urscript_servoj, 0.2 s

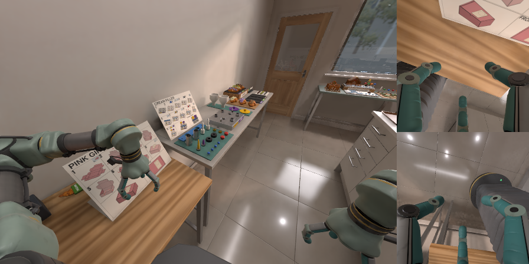R joints 94 57 -94 130 -123 107 69, 379 -248 962, 0 0 -100, -87 50 0, 80, tips 0 -48 146, 42 24 146, -42 24 146. L joints 94 79 -89 134 -123 114 59, 327 358 982, 0 0 -100, 75 66 0, 94, tips 0 55 147, 47 -27 147, -47 -28 147. Torso joints 370. Base. Camera 108 34 1428, 79 32 -52, 38 -93 0
servoj([1.6390, 0.9878, -1.6388, 2.2628, -2.1413, 1.8638, 1.2030]) # right
rq_move(111) # right
set_thumb([0.000, -0.048, 0.146]) # right
set_index([0.042, 0.024, 0.146]) # right
set_middle([-0.042, 0.024, 0.146]) # right
servoj([1.6451, 1.3711, -1.5538, 2.3331, -2.1526, 1.9895, 1.0309]) # left
rq_move(87) # left
set_thumb([0.000, 0.055, 0.147]) # left
set_index([0.047, -0.027, 0.147]) # left
set_middle([-0.047, -0.028, 0.147]) # left
set_torso([0.370])
set_base([0.000, 0.000, 0.0000])

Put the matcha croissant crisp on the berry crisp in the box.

servoj([1.6393, 0.9882, -1.6384, 2.2643, -2.1414, 1.8641, 1.2040]) # right
set_middle([-0.042, 0.023, 0.146]) # right
servoj([1.6677, 1.4175, -1.5567, 2.3479, -2.1478, 2.0098, 0.8848]) # left
set_thumb([0.000, 0.056, 0.147]) # left
set_index([0.048, -0.028, 0.147]) # left
set_base([0.000, 0.000, -0.0007])
